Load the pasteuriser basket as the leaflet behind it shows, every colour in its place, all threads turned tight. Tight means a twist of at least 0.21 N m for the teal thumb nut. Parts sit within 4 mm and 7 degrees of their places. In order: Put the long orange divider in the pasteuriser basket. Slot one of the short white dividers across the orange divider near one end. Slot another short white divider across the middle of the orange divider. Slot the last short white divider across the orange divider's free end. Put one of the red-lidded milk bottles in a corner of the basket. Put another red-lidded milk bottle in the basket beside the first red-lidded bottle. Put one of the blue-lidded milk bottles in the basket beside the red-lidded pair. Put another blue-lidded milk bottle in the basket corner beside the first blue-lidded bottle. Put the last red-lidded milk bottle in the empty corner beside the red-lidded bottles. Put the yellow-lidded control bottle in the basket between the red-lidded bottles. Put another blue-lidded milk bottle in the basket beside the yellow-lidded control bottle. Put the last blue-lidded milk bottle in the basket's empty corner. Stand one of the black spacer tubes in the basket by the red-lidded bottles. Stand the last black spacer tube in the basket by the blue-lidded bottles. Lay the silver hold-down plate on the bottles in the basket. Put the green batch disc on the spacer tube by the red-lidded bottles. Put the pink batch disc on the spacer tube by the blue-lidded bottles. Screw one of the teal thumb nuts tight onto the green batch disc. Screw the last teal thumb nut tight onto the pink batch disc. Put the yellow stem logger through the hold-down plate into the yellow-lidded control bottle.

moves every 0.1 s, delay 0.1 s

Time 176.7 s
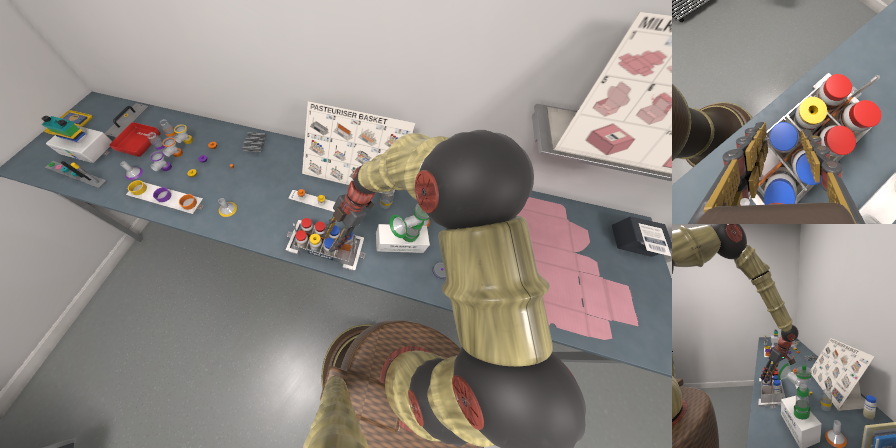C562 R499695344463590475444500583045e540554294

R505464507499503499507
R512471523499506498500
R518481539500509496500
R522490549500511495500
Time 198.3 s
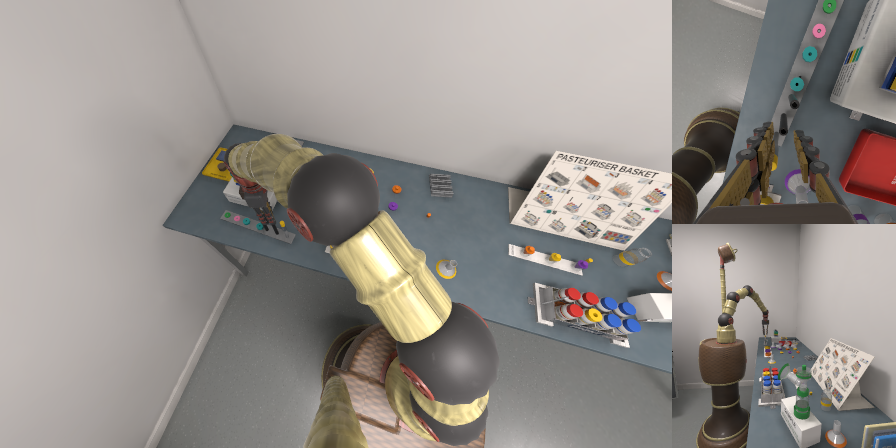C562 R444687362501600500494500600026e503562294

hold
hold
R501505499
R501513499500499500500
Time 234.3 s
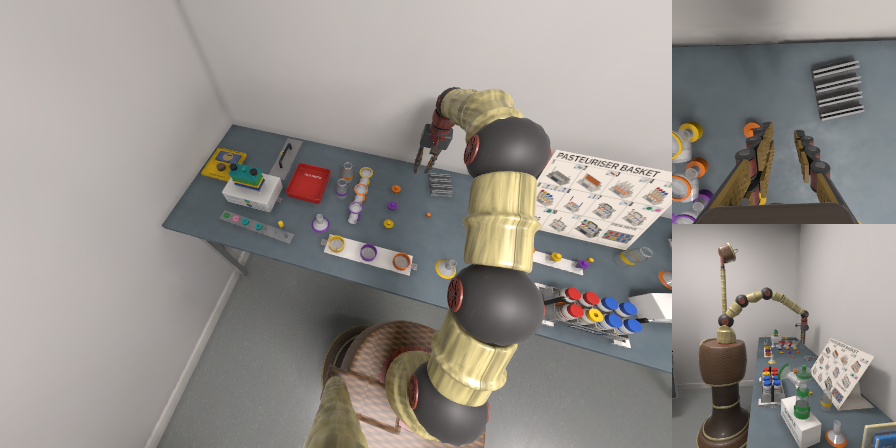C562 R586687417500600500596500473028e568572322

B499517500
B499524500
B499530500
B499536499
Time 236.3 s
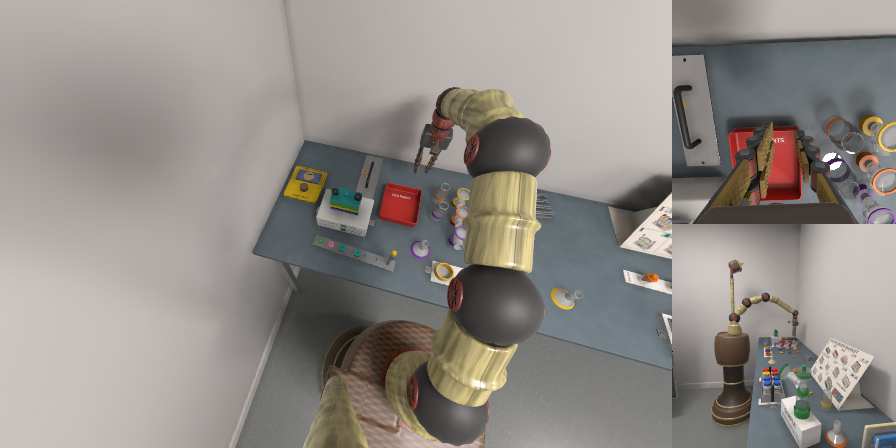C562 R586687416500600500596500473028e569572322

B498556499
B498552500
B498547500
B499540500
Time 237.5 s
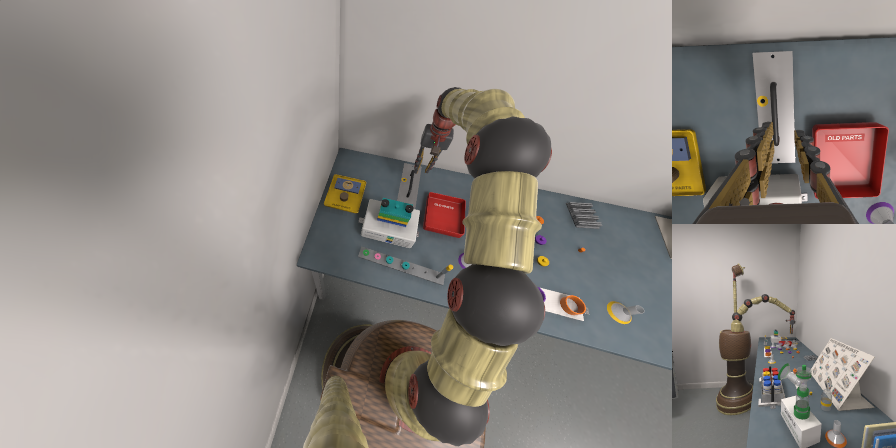C562 R587687416500600500596500473028e569572322

hold
R495506502
R492514505
R491523507
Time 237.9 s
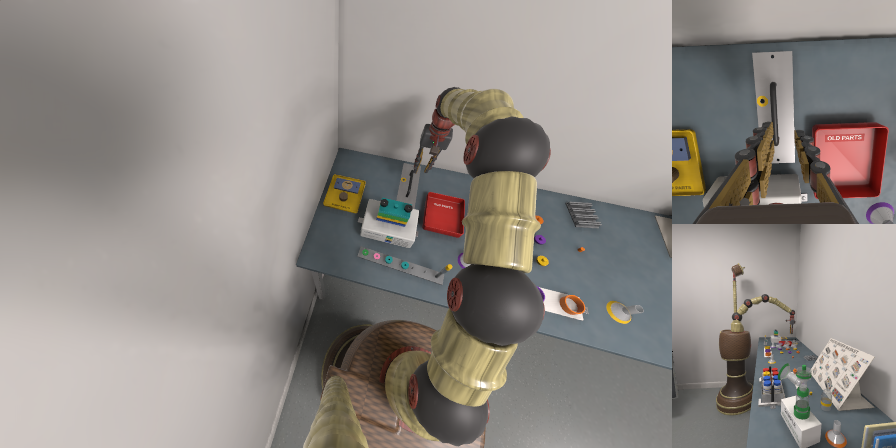C562 R586687417500600500596500473028e568573323

R493525507
R496522503
R498514500
R500506498
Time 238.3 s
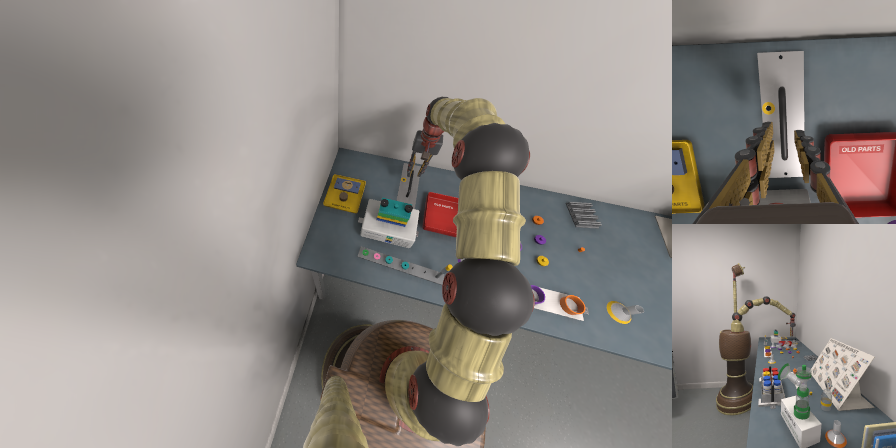C562 R582699420500600500596500473028e567580327

hold
hold
hold
R501505499
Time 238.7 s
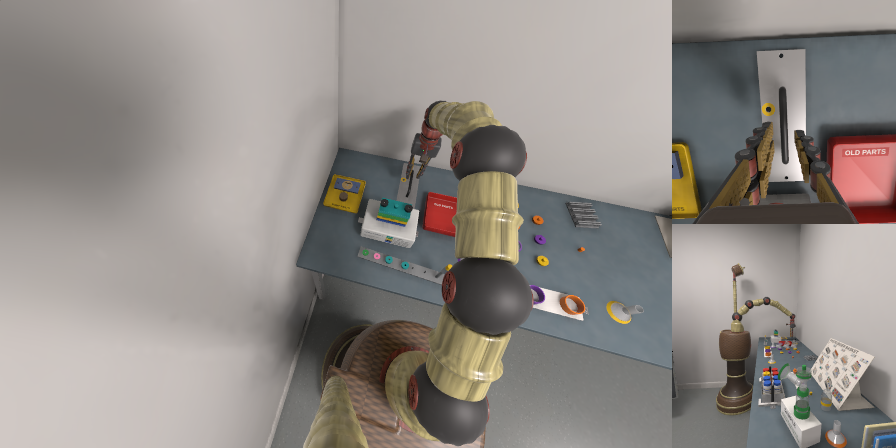C562 R582700420500600500596500473028e567580327

R501512499
R501517498
R500515498500500500472
R500513498
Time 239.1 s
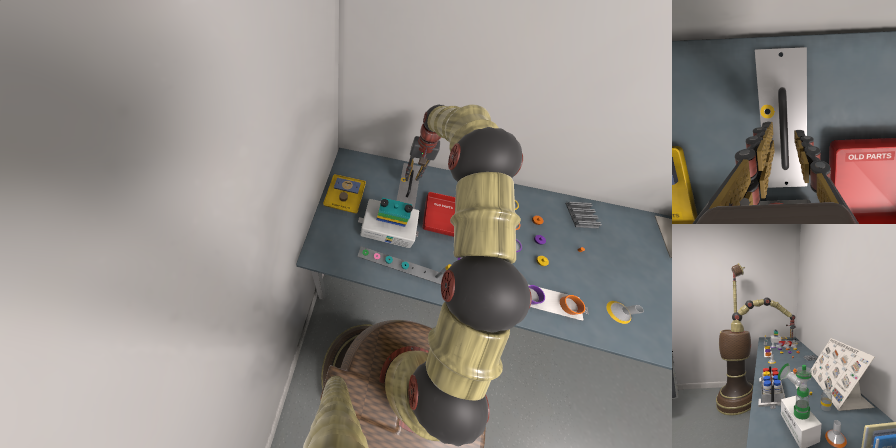C562 R582704420500600500596500473028e567583329

R500509499
R501505499
hold
hold
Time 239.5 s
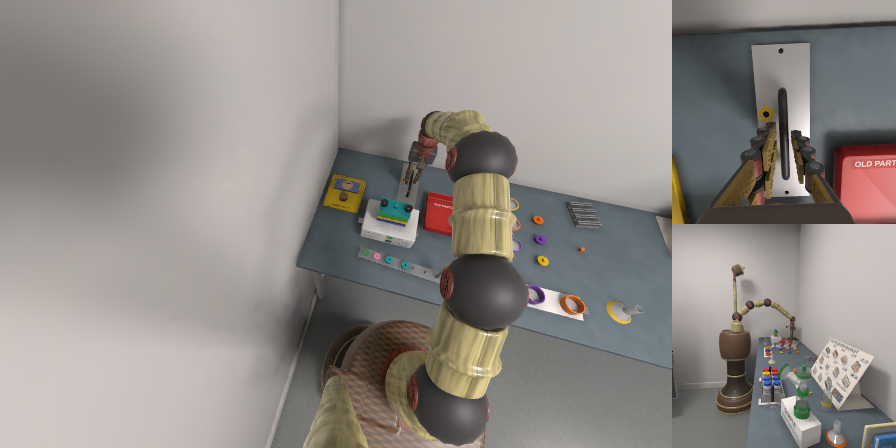C562 R582709420500600500596500473015e567586330

hold
hold
hold
R500486498
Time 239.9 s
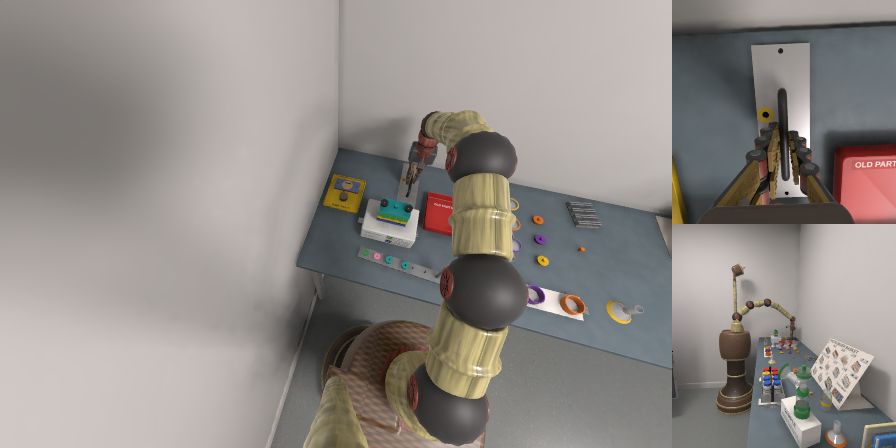C562 R582709420500600500596500473011e568586330

R500472498
R500453499
R501443498
R501438498
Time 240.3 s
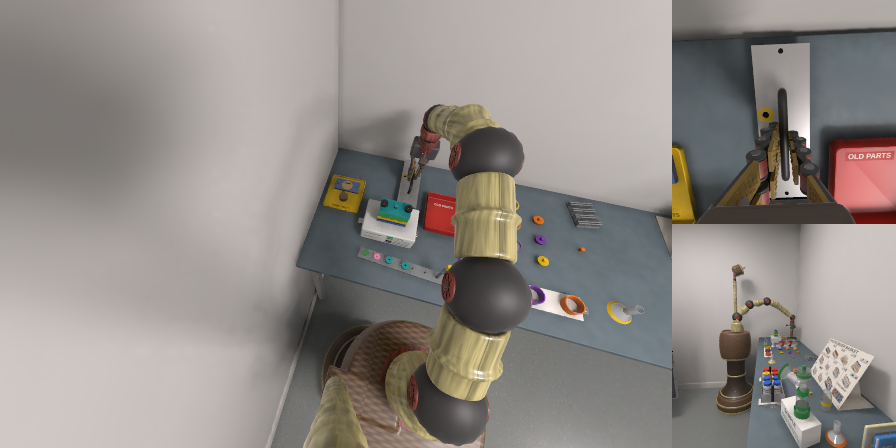C562 R582701419500600500596500473011e567580326

R502439498
R505440495500499500500
R511443489500498500500
R520450479500496500500
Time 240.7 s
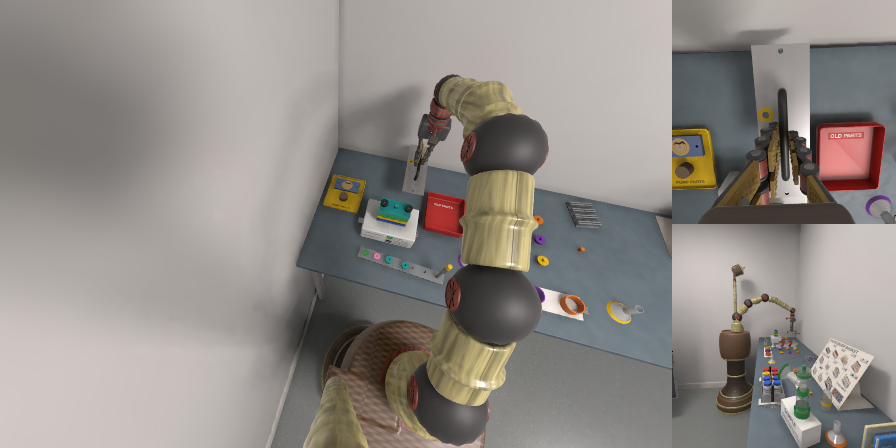C562 R583677419500600500596500474011e566569321

R529459470500495500500
R536473463500493500500
R540485460499492500500
R541494458499492500500
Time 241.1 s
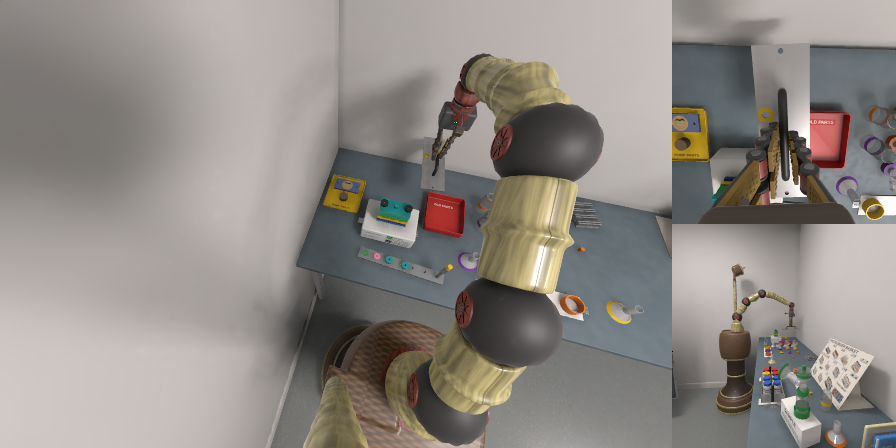C562 R593661409500600501598500481011e570558310

R541497459499492500500
R541498458499492500500
R542498458500492499500
R542500457500492499500
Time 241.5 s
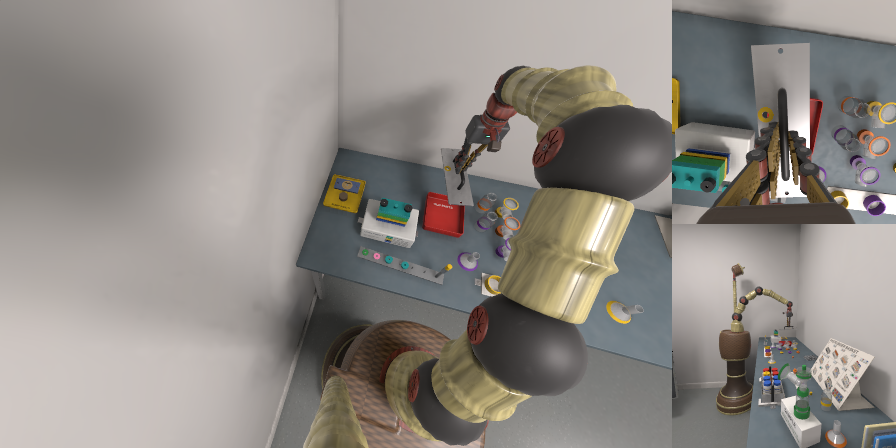C562 R610660393500600500600500492011e576551300

R541500458500492500500
R541501458499492500500
R541502458499492499500
R541503458499492499500
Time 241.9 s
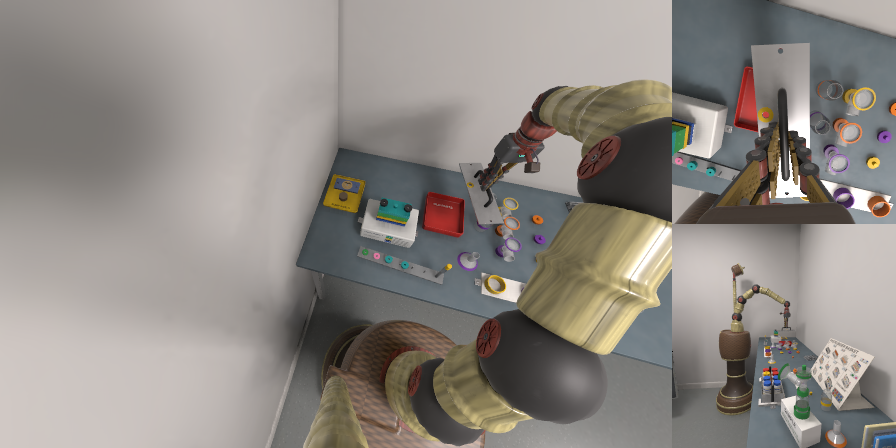C562 R629661374500600501600500505011e582547289

R541503459500492500500
R540503459500492500500
R540503458499492499500
R540503458499492499500
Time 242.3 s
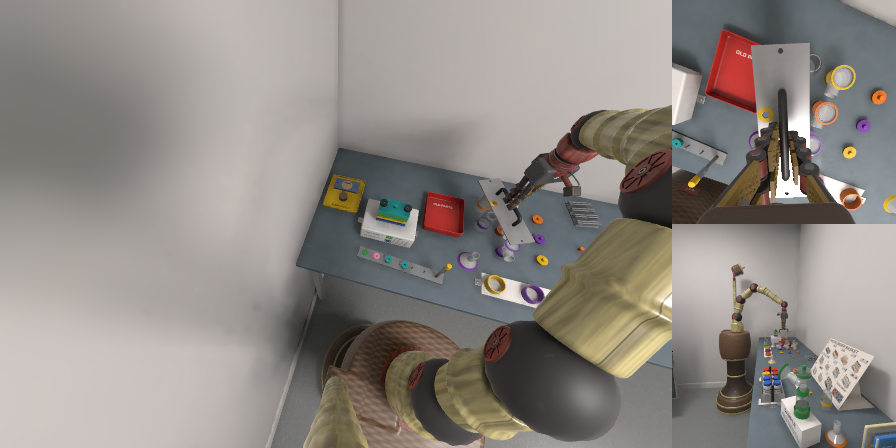C562 R644663360499600501599500516011e587546283

R540503459499492499500
R540503459500492499500
R539503459500492499500
R539503459500492500500
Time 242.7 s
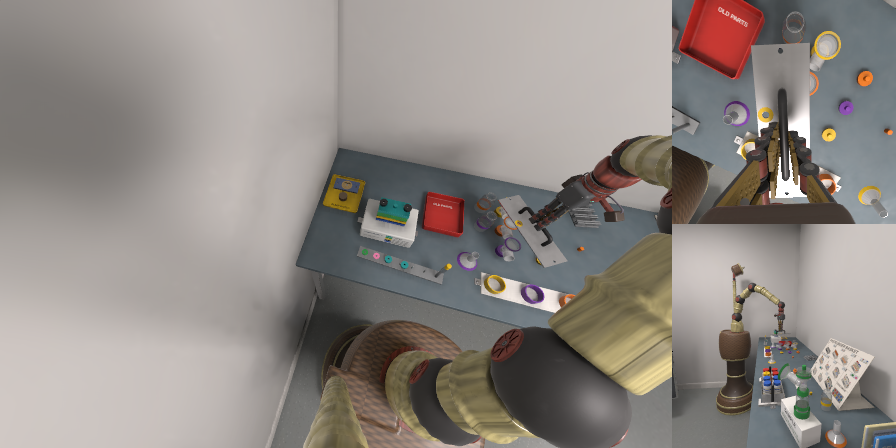C562 R660665343500600500596500527011e594546277

R539502459499492499500
R539503459499492499500
R539503459499492499500
R539503459500492500500
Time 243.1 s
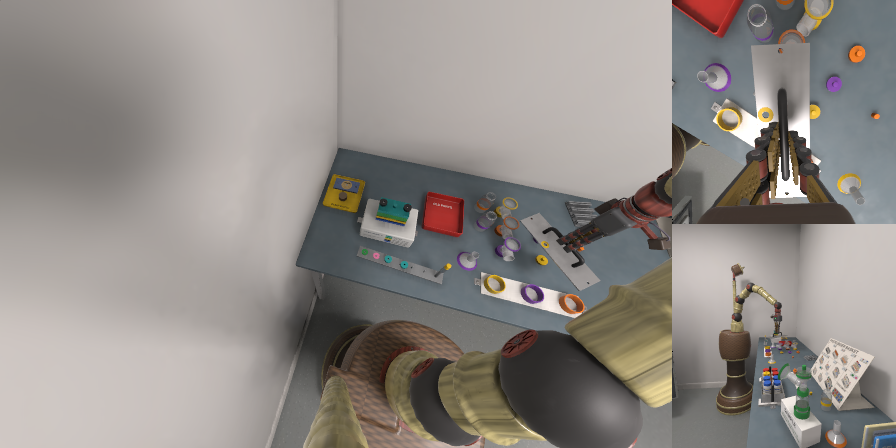C562 R677668326500600500592500538011e601548272

R540503459500492499500
R540502459500492499500
R539502459499492499500
R539503459499492499500
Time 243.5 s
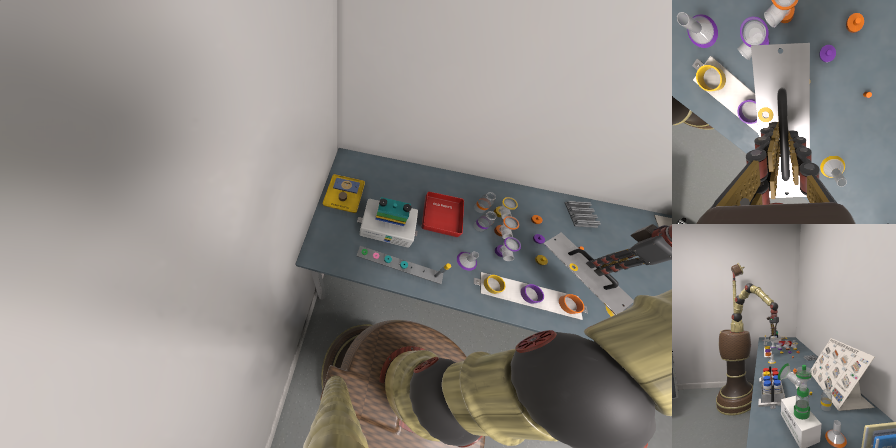C562 R695670308499600501587500550011e613553266

R539503459500492499500
R539503460500492499500
R539502460500493499500
R535503463500493499500
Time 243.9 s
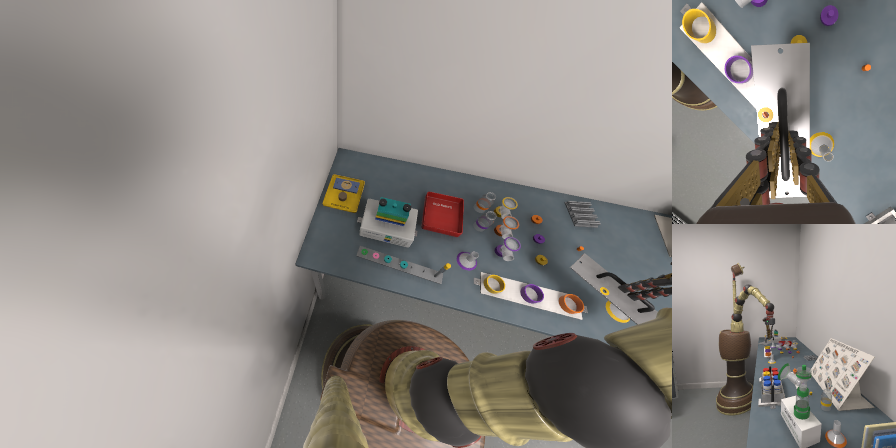C562 R710672293499600500581500559011e620557261

R531502467500494499500
R523500475499495499500
R515499483499497499500
R506498492500498499500
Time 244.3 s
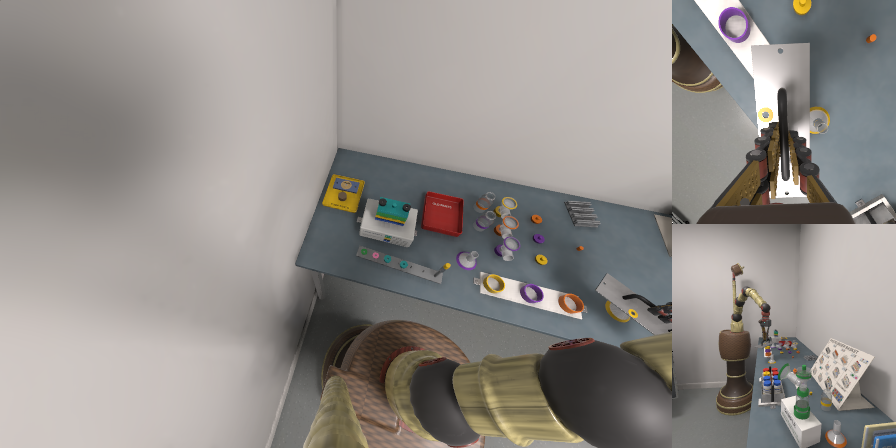C562 R723674280500600500575500566011e628563257

hold
hold
hold
hold
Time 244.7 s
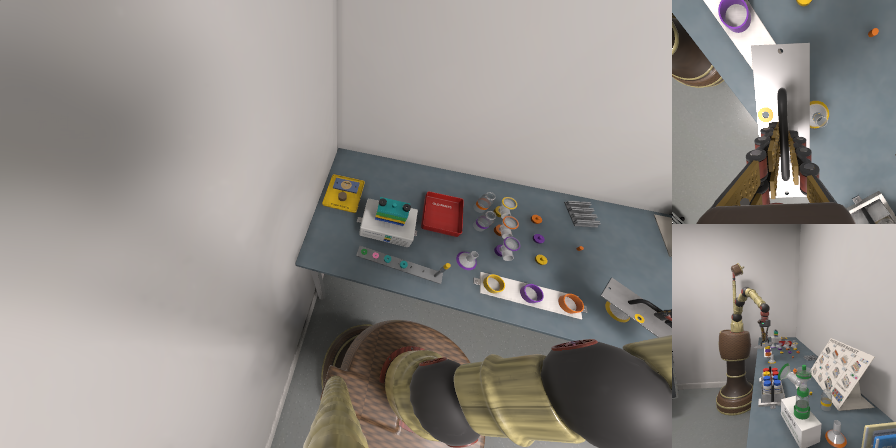C562 R725675278500600500574500567011e630564256

hold
R498497500
R497497500
hold
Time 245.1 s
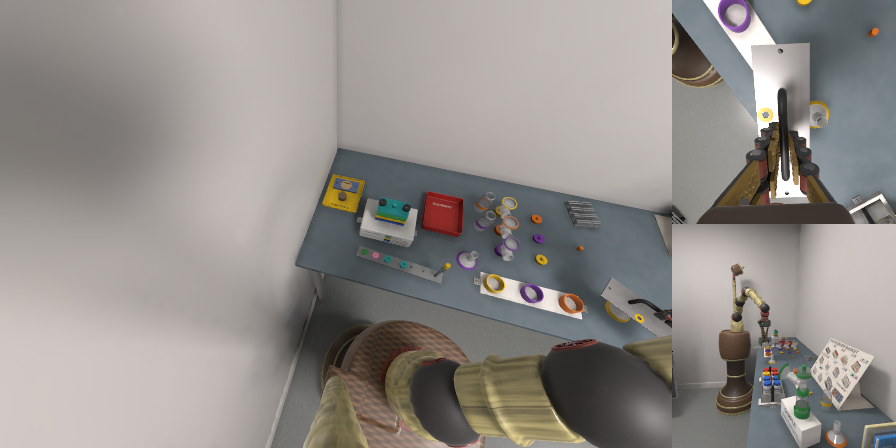C562 R725675278500600500574500567011e630564256

hold
hold
hold
B500497500
B501492500
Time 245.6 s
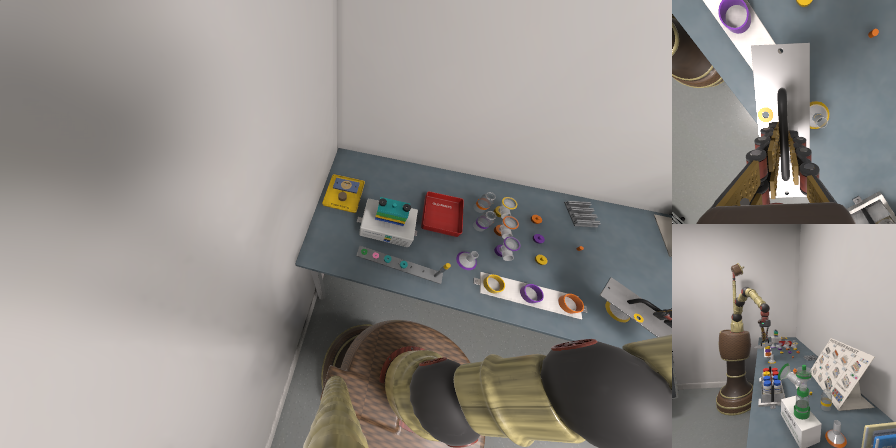C562 R725675278500600500574500567011e630564256

B501485500
B502478499
B502471499
B503466499
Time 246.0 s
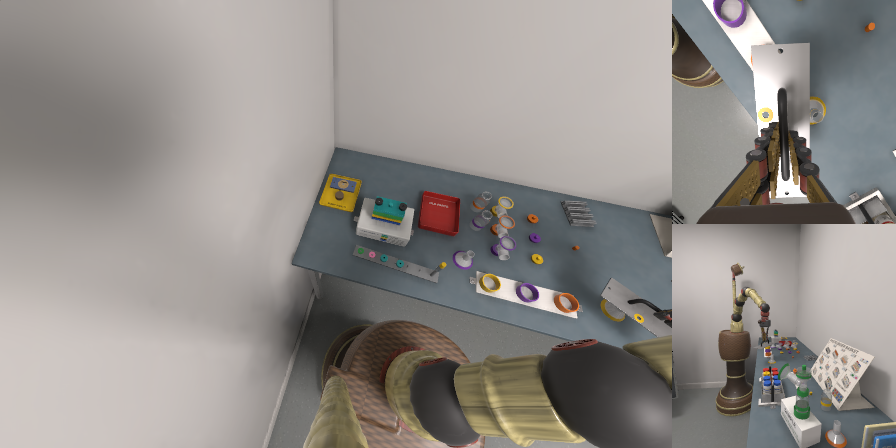C562 R726674278500600500574500567011e631564255

B503461499
B504456499
B504451499
B505447499
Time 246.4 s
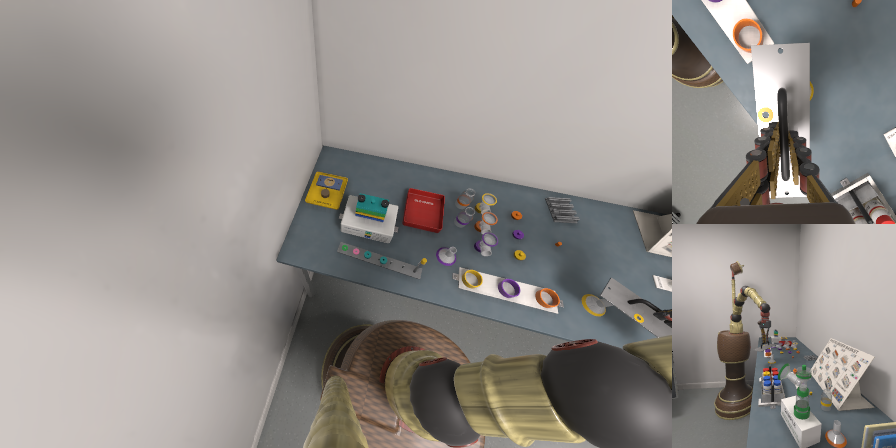C562 R725675278500600500574500567011e630564256

B505443498
B505441498
B505439498
B505438498
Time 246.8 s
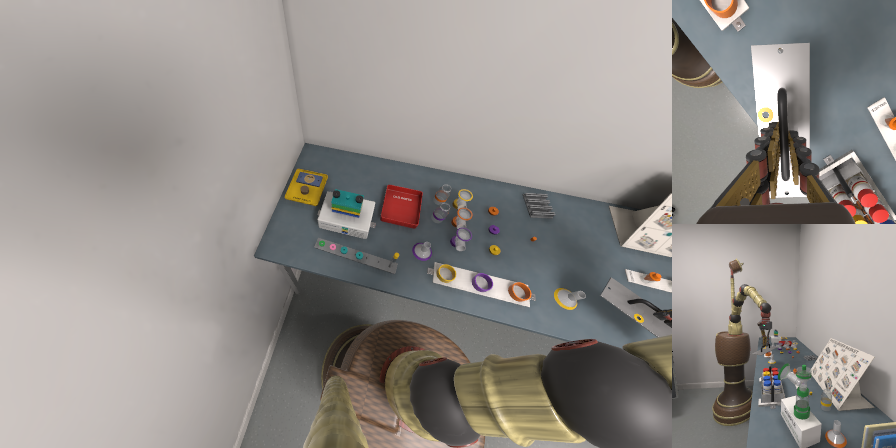C562 R725675278500600500574500567011e633564255

B505437498
B505437499
B505437499
B505439498
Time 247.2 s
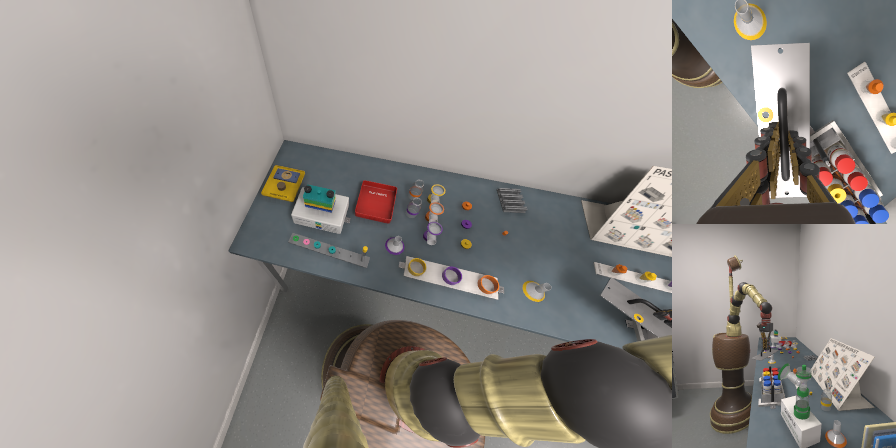C562 R725675278500600500574500567011e630564256

B505442498
B505445498
B504448499
B504452499
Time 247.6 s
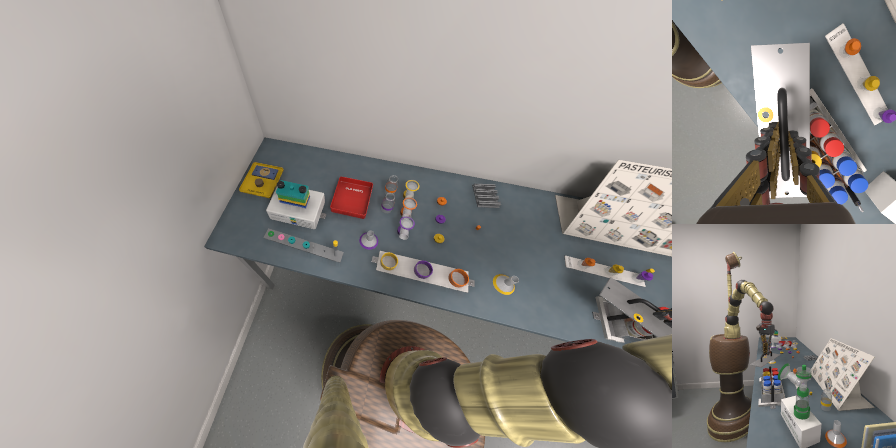C562 R724675278500600500574500567011e631564255

B504456499
B503461499
B503467499
B502474499
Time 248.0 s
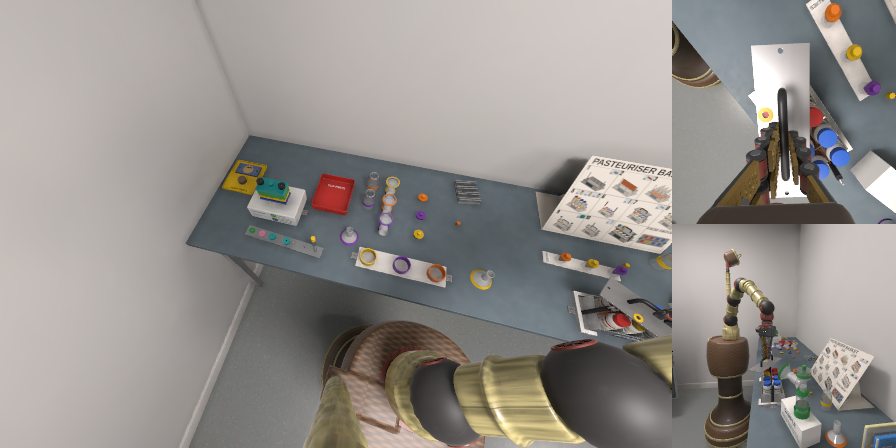C562 R724675278500600500574500567011e629564256

B502480499
B501486500
B501493500
hold
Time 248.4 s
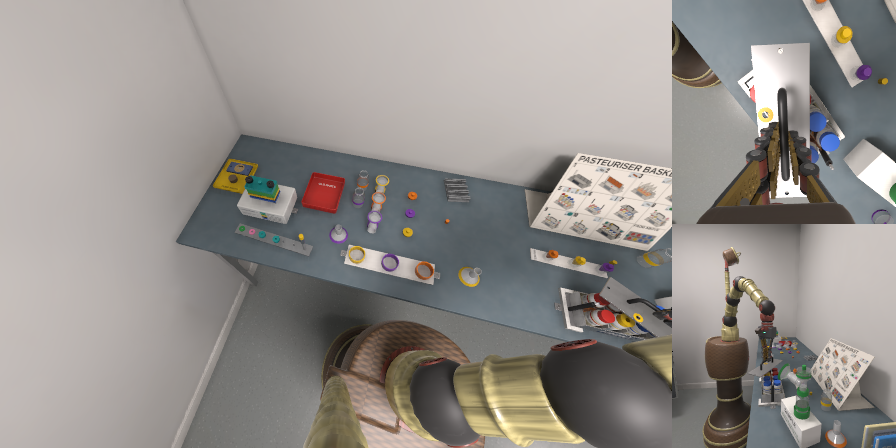C562 R724675279500600500574500567011e628564256

hold
hold
hold
hold
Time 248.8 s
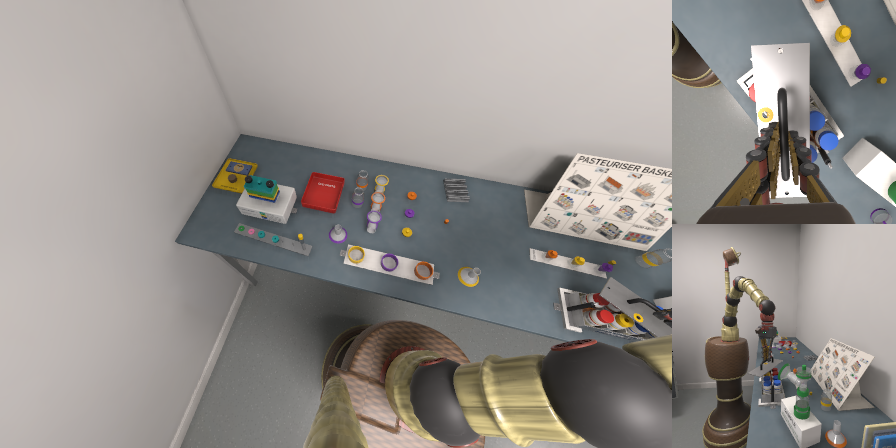C562 R725674278500600500574500567011e630564256

hold
hold
hold
R503497506500499500500
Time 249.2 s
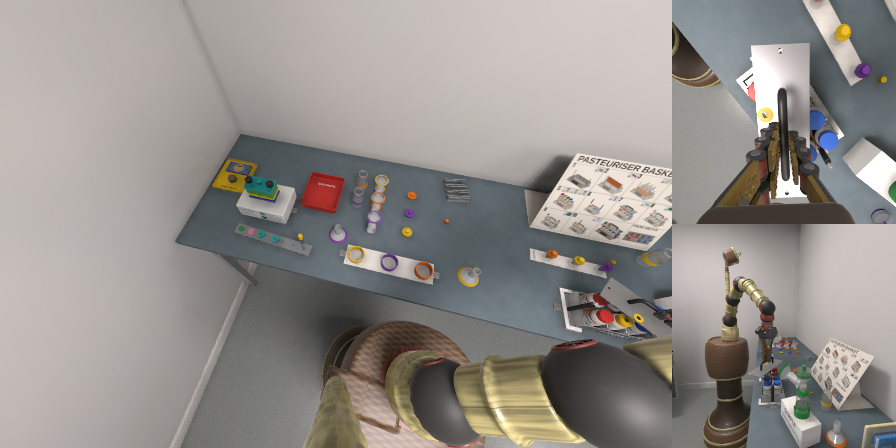C562 R725675278500600500574500567011e629564256

R507499513
R508504513500499500500
R504508508
R500505502
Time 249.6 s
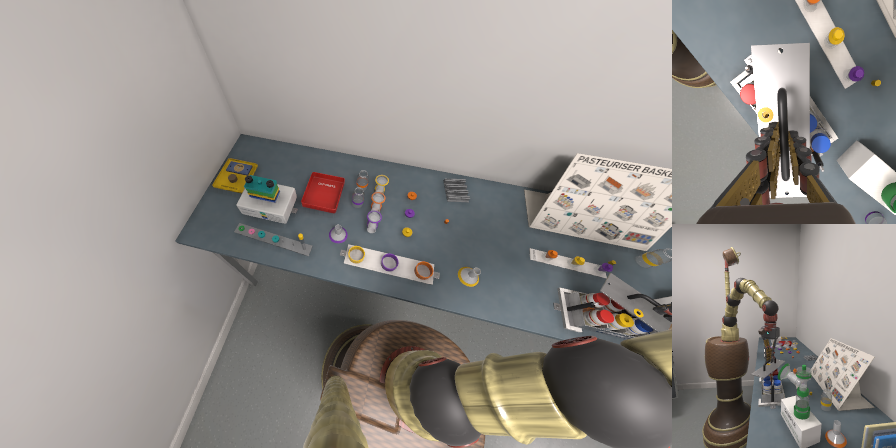C562 R728676282500600500574500568011e632567258

hold
hold
hold
R499498500500496500500
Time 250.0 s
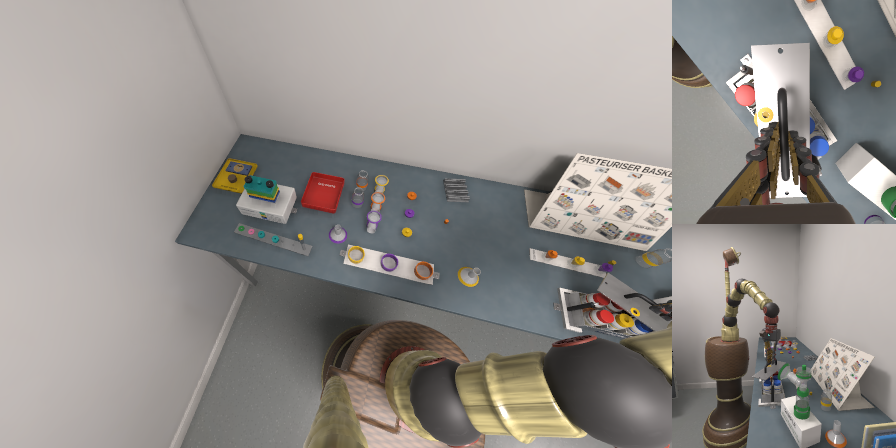C562 R728677283500600500573500568011e633568258

R499498500500492500500
R499498500500488500500
R498498499500485499500
R498499499500483499500
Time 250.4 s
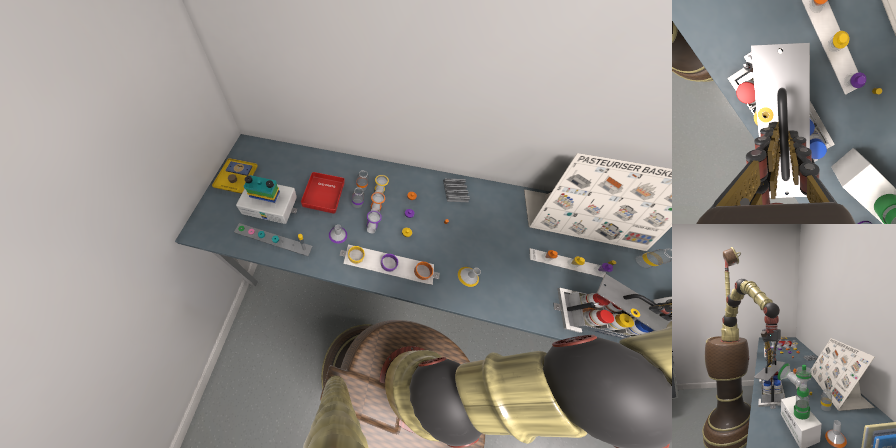C562 R728678283500600500566500575011e633568258

R498499499500482500500
R499498499499482500500
R499498499500483500500
R499499500500485500500
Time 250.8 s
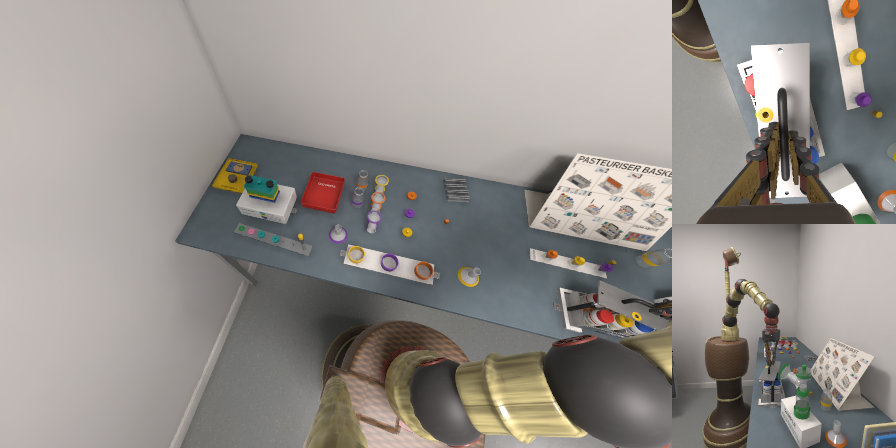C562 R728678283500600500546500589011e633569258

R498499499500487500500
R498498499500490500500
R498497499500493500500
hold
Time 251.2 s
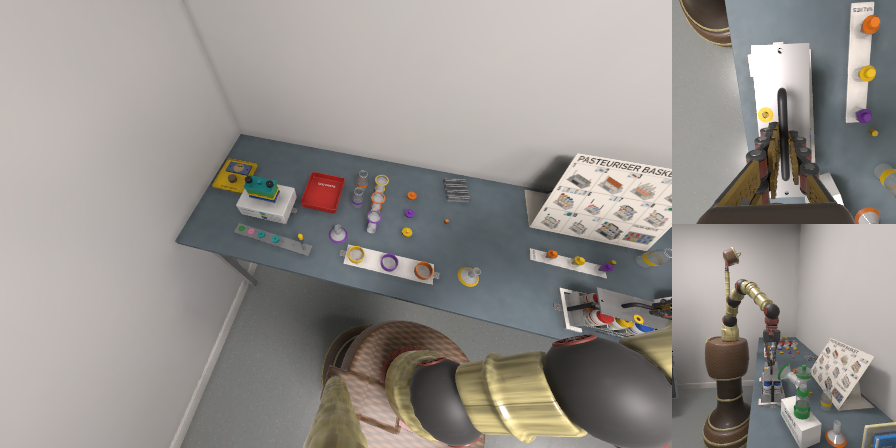C562 R728679283500600500528500596011e633569258

hold
hold
R499498499500499499500
R499499499501499499500
